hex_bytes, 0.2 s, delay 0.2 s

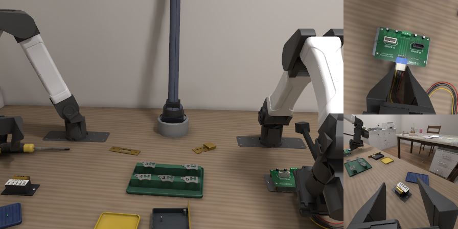R -396 363 728, 62 25 -74, -72 -18 -67, 75. L 299 456 650, 4 89 45, 100 -1 -8, 27. Camera 484, 0 39 92, 100 0 0

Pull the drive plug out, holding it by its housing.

800800800800800800000800800800800800800BD8
